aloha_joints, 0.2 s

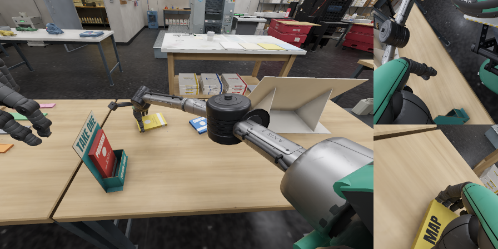R joints 83 6 -93 40 61 -48 44, 704 -47 20, 0 1 -100, 100 4 0, 94, tips 15 -10 124, 21 99 125, 4 99 125, -12 100 121, -28 92 108. L joints 82 49 -39 108 123 -107 -41, 352 155 342, 4 4 -100, 37 93 5, 96, tips 16 13 123, 23 -104 125, 6 -106 125, -10 -40 66, -22 -39 60. Torso joints 288. Base. Camera 116 -33 492, 69 -31 -66, -38 -92 3
[1.423, 0.854, -0.688, 1.889, 2.139, -1.863, -0.712, 1.00, 0.016, 0.013, 0.123, 0.023, -0.104, 0.125, 0.006, -0.106, 0.125, -0.010, -0.040, 0.066, -0.022, -0.039, 0.060, 1.440, 0.113, -1.626, 0.699, 1.063, -0.837, 0.769, 0.98, 0.015, -0.010, 0.124, 0.021, 0.099, 0.125, 0.004, 0.099, 0.125, -0.012, 0.100, 0.121, -0.028, 0.092, 0.108, 0.288, 0.000, 0.000, 0.000]

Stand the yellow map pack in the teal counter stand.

[1.422, 0.854, -0.689, 1.892, 2.138, -1.861, -0.711, 1.00, 0.016, 0.013, 0.123, 0.023, -0.106, 0.124, 0.006, -0.106, 0.125, -0.010, -0.040, 0.066, -0.021, -0.039, 0.060, 1.489, 0.201, -1.656, 0.812, 1.106, -0.840, 0.794, 0.82, 0.016, 0.011, 0.128, 0.021, 0.087, 0.126, 0.004, 0.093, 0.125, -0.012, 0.097, 0.122, -0.028, 0.092, 0.108, 0.289, 0.000, 0.000, 0.000]
